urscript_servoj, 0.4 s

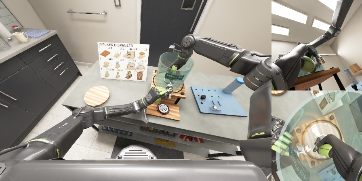R joints 95 39 -98 72 107 -89 12, 491 -236 189, -68 -9 -73, 66 35 -66, 0, tips 37 81 89, 20 49 123, 7 44 74, -10 40 66, -21 39 60. L joints 46 9 -90 74 47 55 1, 417 -194 175, 31 -95 0, 2 0 -100, 6, tips 15 -34 124, 15 -63 125, 7 -46 62, -10 -43 56, -22 -42 51. Torso joints 457. Base. Head 0 52. Camera 99 -1 599, 62 0 -78, 0 -100 0
servoj([1.6618, 0.6879, -1.7181, 1.2507, 1.8608, -1.5574, 0.2148]) # right
rq_move(255) # right
set_thumb([0.037, 0.081, 0.089]) # right
set_index([0.020, 0.049, 0.123]) # right
set_middle([0.007, 0.044, 0.074]) # right
set_ring([-0.010, 0.040, 0.066]) # right
set_little([-0.021, 0.039, 0.060]) # right
servoj([0.7965, 0.1642, -1.5710, 1.2837, 0.8184, 0.9612, 0.0100]) # left
rq_move(240) # left
set_thumb([0.015, -0.034, 0.124]) # left
set_index([0.015, -0.063, 0.125]) # left
set_middle([0.007, -0.046, 0.062]) # left
set_ring([-0.010, -0.043, 0.056]) # left
set_little([-0.022, -0.042, 0.051]) # left
set_torso([0.457])
set_base([0.000, 0.000, 0.0000])
set_head([0.0005, 0.8995])

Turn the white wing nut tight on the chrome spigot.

servoj([1.6772, 0.7251, -1.7074, 1.3494, 1.8605, -1.5601, 0.2794]) # right
set_thumb([0.036, 0.083, 0.087]) # right
set_index([0.020, 0.048, 0.122]) # right
servoj([0.7956, 0.1646, -1.5707, 1.2824, 0.8214, 0.9581, 0.0116]) # left
rq_move(255) # left
set_thumb([0.021, -0.070, 0.106]) # left
set_index([0.026, -0.017, 0.095]) # left
set_middle([0.006, -0.046, 0.061]) # left
set_ring([-0.011, -0.043, 0.055]) # left
set_little([-0.022, -0.042, 0.050]) # left
set_base([0.000, 0.000, 0.0001])
set_head([0.0003, 0.8980])
